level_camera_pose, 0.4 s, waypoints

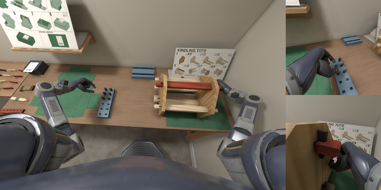R 437 595 403, -57 76 32, 6 -34 94, 6, tips 15 31 125, 15 62 126, 6 44 74, -10 40 66, -21 39 59. L -329 577 376, 60 80 -3, -5 0 -100, 8, tips 15 -30 124, 16 -63 125, 7 -44 74, -10 -41 66, -21 -39 59. Base. Head 4 60. Camera 1604, 0 87 50, 100 0 0
R609649351443576532506466594006t500500500i500500500m500500500r500500500l500500500 L418644344560580497495500400008t500500500i500500500m500500500r500500500l500500500 B500500500 E500500

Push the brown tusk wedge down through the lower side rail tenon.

R609651351443576532506466594007l501500499 Lt500499500 E499500
